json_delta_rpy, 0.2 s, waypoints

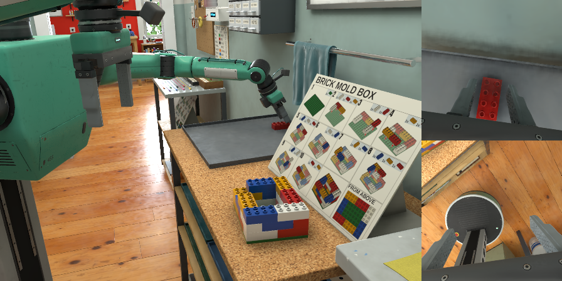R 382 -239 307, 0 0 -100, 0 -100 0, 110. L 662 610 46, 44 19 -88, 39 -92 0, 44. Base. Camera 650 -786 451, -18 92 -33, 98 18 -5

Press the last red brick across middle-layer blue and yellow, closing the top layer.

{"right": {"position": {"x": -0.3, "y": -0.2, "z": 0.1}}, "left": {"position": {"x": 1.2, "y": -0.4, "z": -9.9}, "rotation": {"roll": -1.9, "pitch": 4.1, "yaw": 0.0}}}
